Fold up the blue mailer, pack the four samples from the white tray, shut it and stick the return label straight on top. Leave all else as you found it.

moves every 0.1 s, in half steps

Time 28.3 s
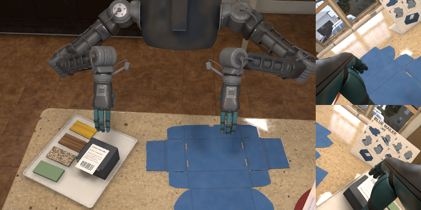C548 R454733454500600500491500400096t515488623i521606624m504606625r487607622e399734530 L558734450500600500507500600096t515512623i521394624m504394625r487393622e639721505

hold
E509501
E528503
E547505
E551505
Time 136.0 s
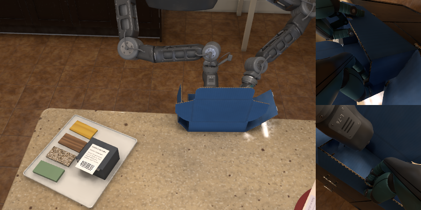C548 R556773513498598520498520402000t515545623i523558624m506558624r490543556e470732552 L587771484522561424597485517000t511461623i520449624m506450625r490457556e661705581

R499516510488500501500 L504510500500498498500
R499516508492500501500 L504512502492498499500
L506512501484500499500
L506514501478500500500t508461478i499516492
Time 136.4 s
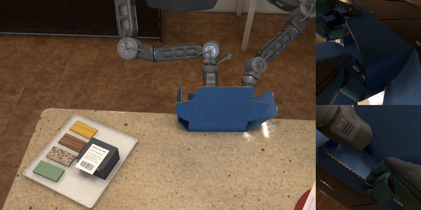C548 R556773514498599514498514401000t515545623i523558624m506558624r490543556e469733552 L587772485522555420598487517000t510461623i520449624m506450625r490457556e660707584

L506514499478498500500
L506512499486498499500
Li497513493
Lt510461478i496515492m498518488
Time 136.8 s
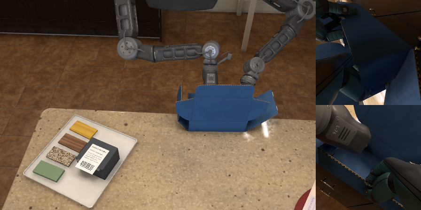C548 R556773514498599514498514401000t515545623i523558624m506558624r490543556e469733552 L587771485522549416598488519000t510461623i521449623m506450625r490457556e659712589

hold
hold
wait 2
Rt502511496i499497499m499494498
Rt500499500i500499500m500499500
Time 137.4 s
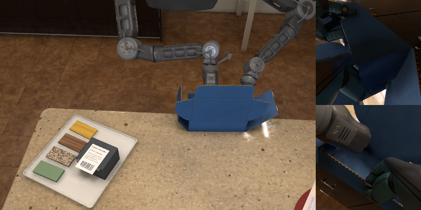C548 R556773514498599514498514401000t515545623i523558624m506558624r490543556e469733552 L587771485522549416597488519000t512462624i525450623m506450625r490457556e659712589

Rt500498500i500502500m500502500
Rt500497499i500505500m501505500
Rt500485501i500512501m500512501r500499502
Rt500468501i501525502m500523501r500496505
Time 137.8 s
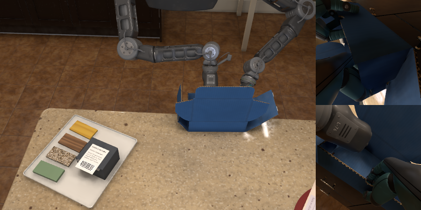C548 R556774513498599515498515401010t515538623i523564624m507563624r490543555e469733552 L587771484523549416597488519000t512462624i525450623m506450625r490457556e659712589

Rt500464501i501531501m500526501r500499507
Rt500475500i500520500m500519500r500499508
Ri500506500r500500512
Ri500499500r500500512
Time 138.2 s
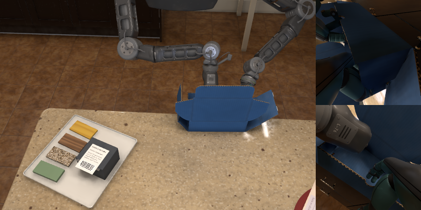C548 R556773513498599515497515401071t515504624i524592625m507589625r490540561e469733552 L587771485523549416597488519000t512462624i525450623m506450625r490457556e659712589

Ri500499500r500500511
Rm500501500r500501509
Rr499502509
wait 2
Rr500502508
